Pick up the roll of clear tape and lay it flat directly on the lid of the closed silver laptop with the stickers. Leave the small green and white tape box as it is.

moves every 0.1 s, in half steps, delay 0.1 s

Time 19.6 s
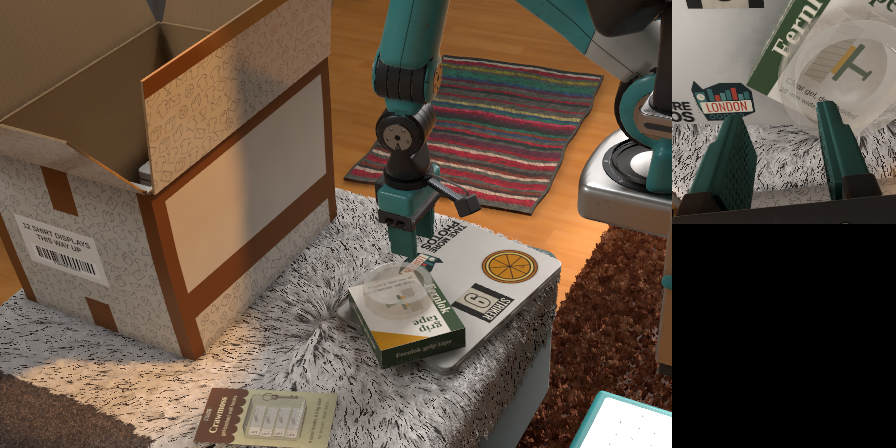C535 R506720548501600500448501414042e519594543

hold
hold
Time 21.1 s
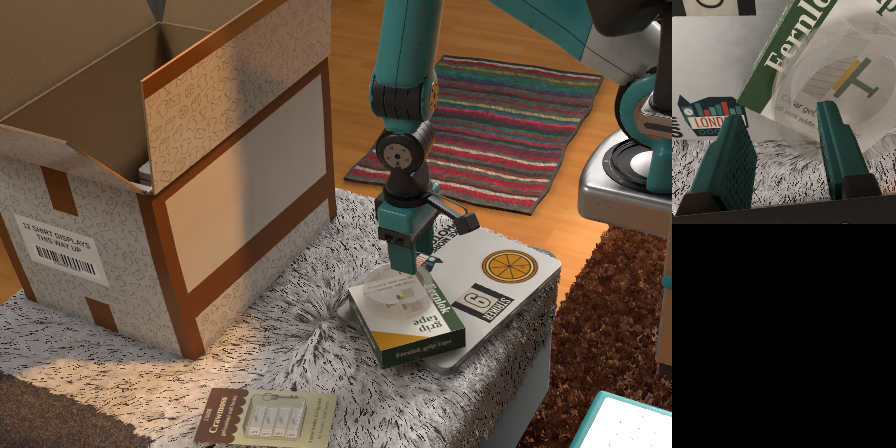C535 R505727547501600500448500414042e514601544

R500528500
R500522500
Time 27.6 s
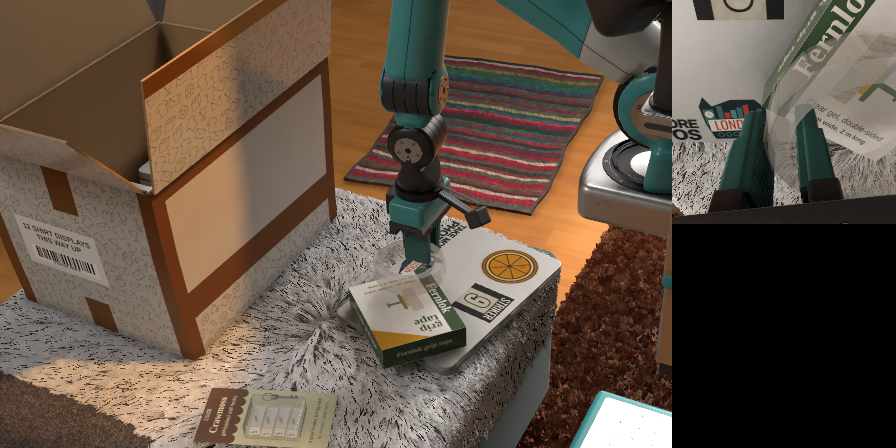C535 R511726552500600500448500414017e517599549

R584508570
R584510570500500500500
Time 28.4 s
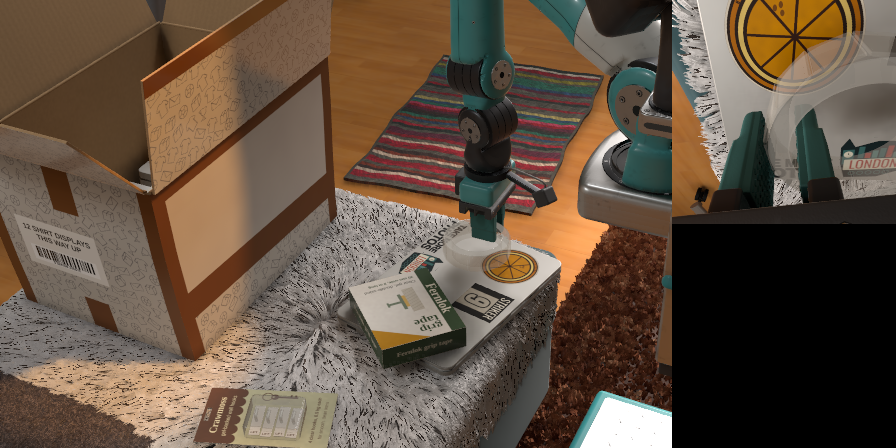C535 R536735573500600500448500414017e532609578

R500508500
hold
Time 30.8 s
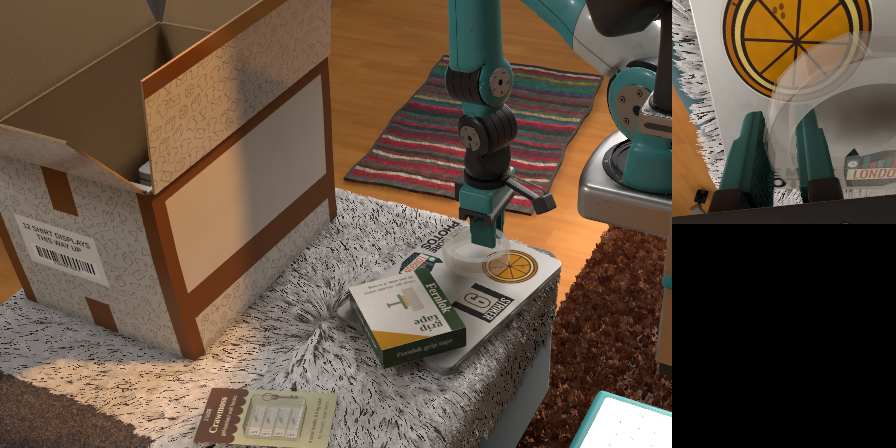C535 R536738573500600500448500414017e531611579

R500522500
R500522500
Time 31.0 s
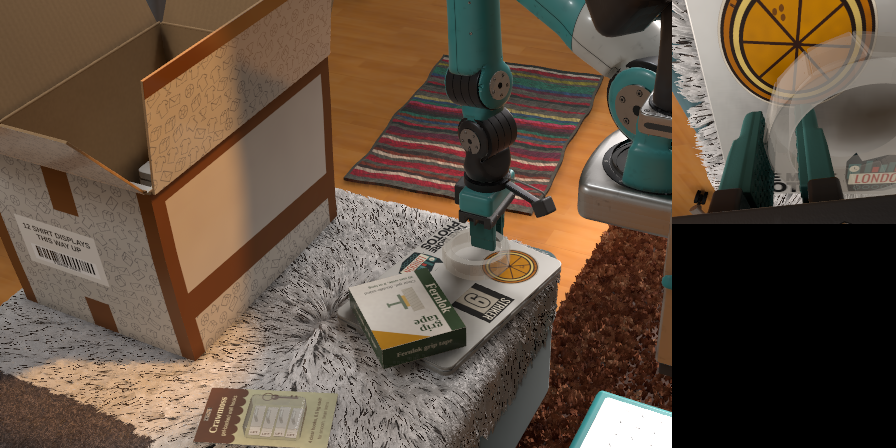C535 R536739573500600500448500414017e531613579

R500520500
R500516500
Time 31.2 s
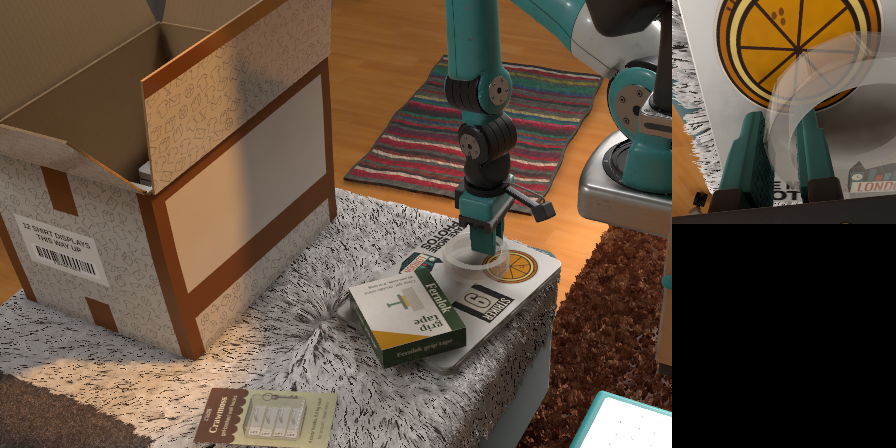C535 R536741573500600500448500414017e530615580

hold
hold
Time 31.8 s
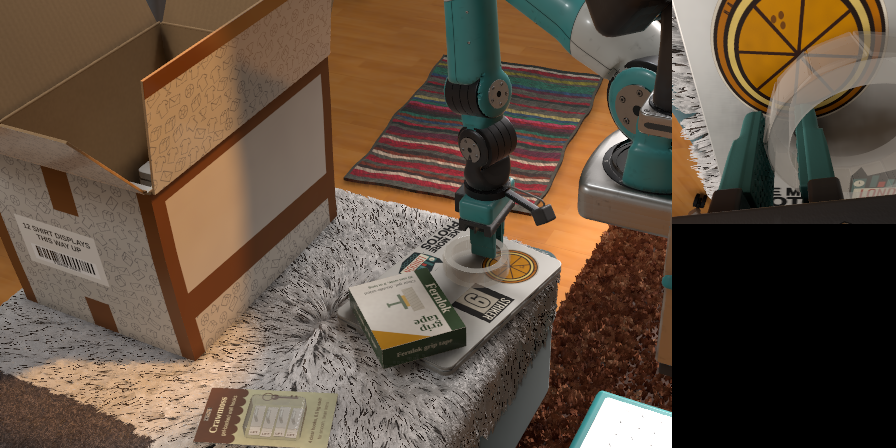C535 R536743573500600500448500414026e530616581

hold
hold
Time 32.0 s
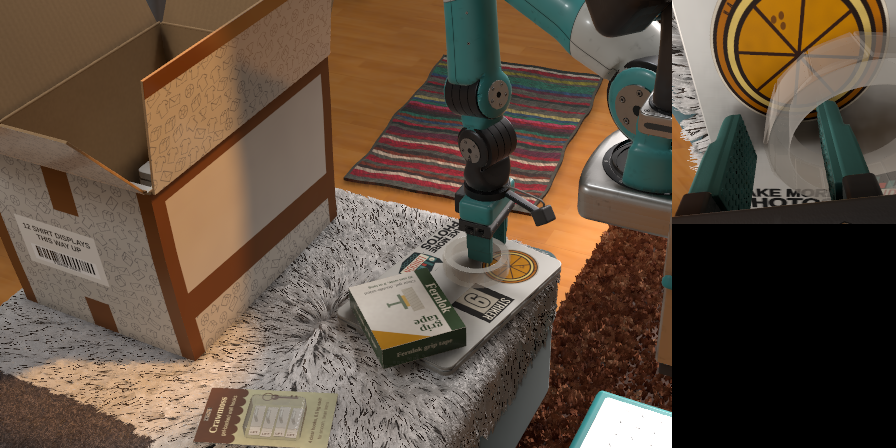C535 R536743573500600500448500414042e530617581

R500496500
R500488500
R500472500
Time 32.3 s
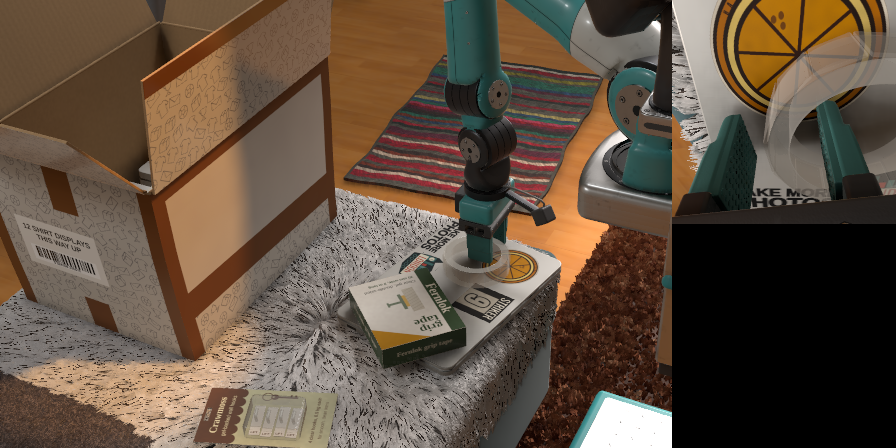C535 R536742573500600500448500414042e530616581

R500456500500500500521
R500438498
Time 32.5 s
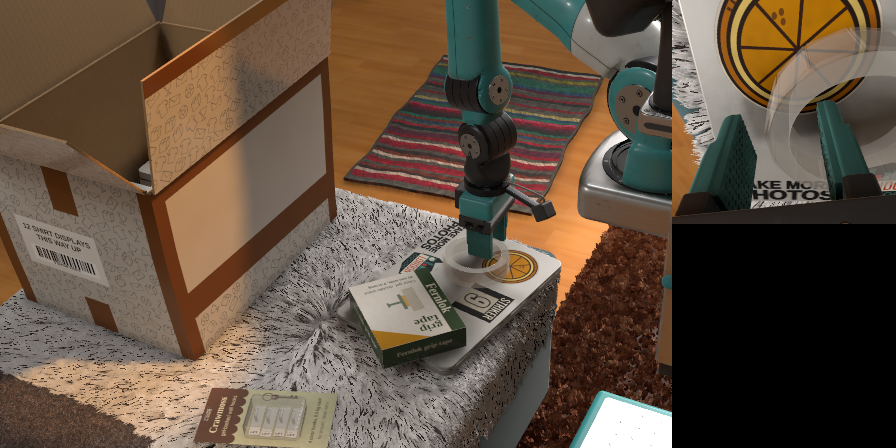C535 R536740573500600500448500414042e531614580

R500428500500500500529
R500426500
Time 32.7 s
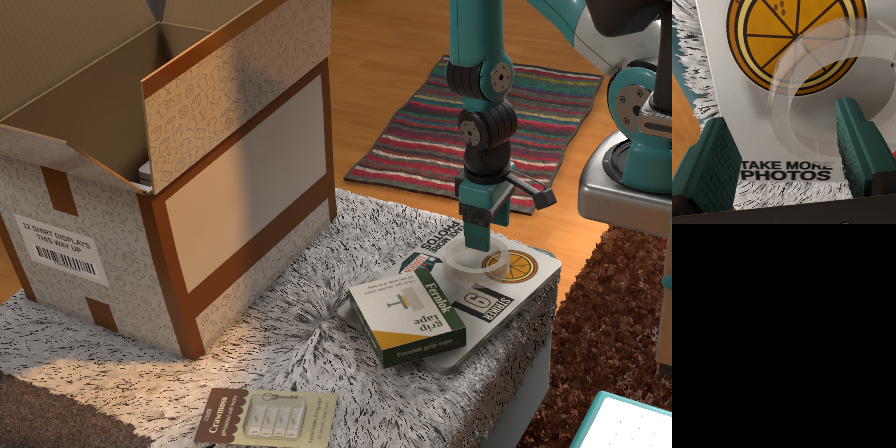C535 R536734573500600500448500414063e533607577

R500436500500500500509
R500454500
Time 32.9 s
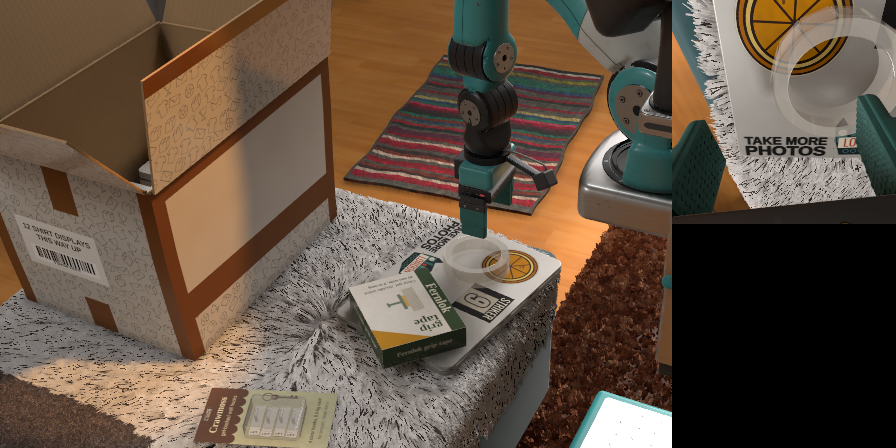C535 R536725573500600500448500414086e536599573

R500472500
R500488500
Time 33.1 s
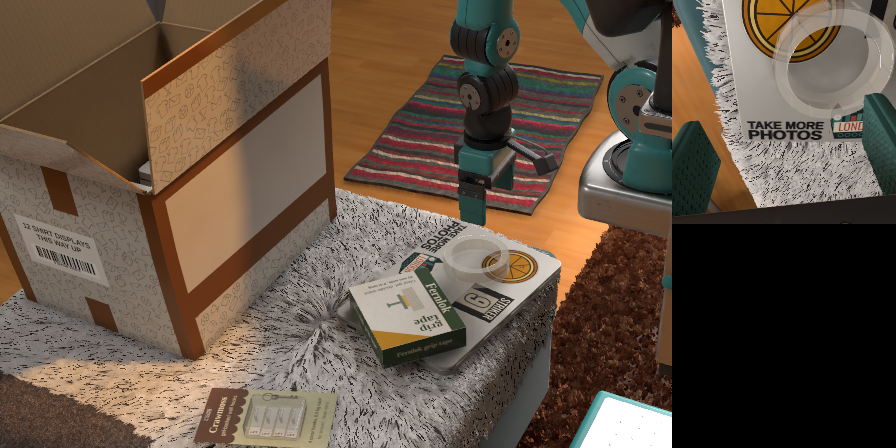C535 R536720573500600500448500414094e539593570

R500496500
hold
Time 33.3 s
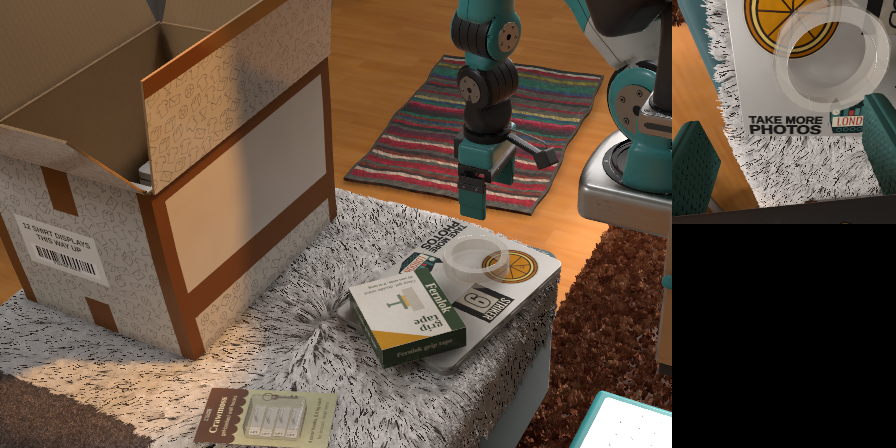C535 R536718573500600500448500414094e540592569

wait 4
R500504500
hold
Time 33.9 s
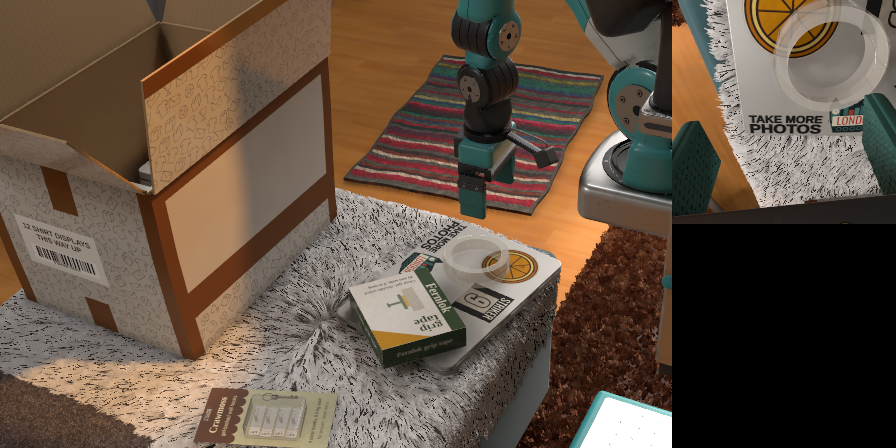C535 R536718573500600500448500414094e540591569

hold
hold
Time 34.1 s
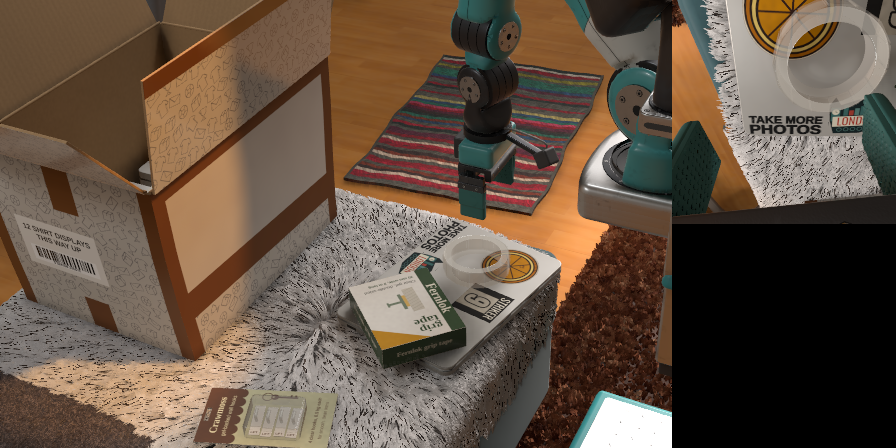C535 R536718573500600500448500414094e540592569

hold
hold
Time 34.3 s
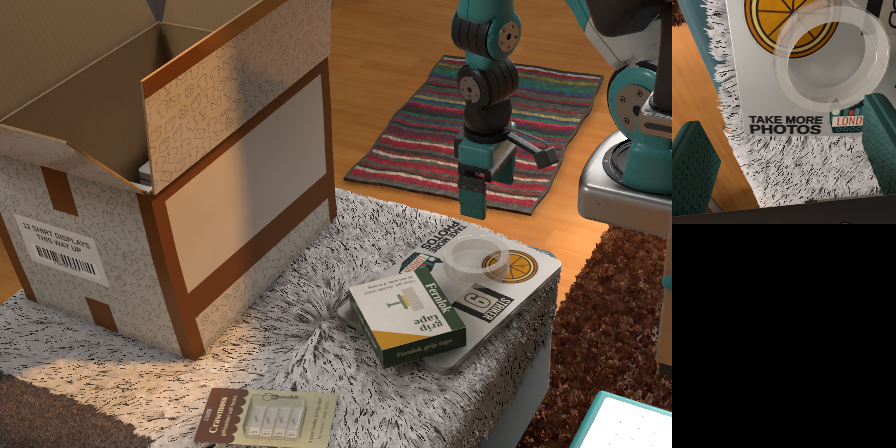C535 R536718573500600500448500414094e540592569

hold
hold
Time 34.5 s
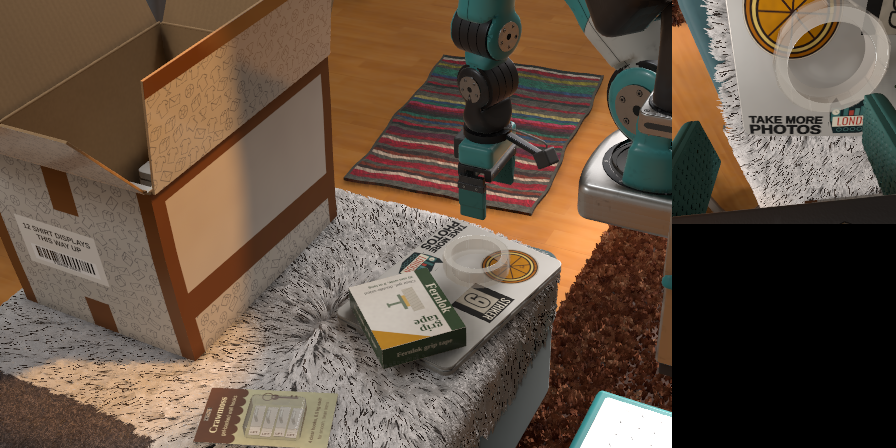C535 R536718573500600500448500414094e540592569

hold
hold
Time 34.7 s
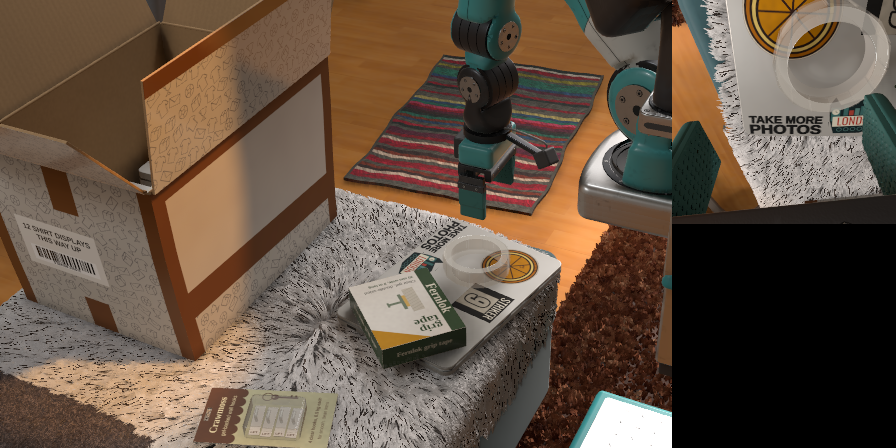C535 R536718573500600500448500414094e540592569

done
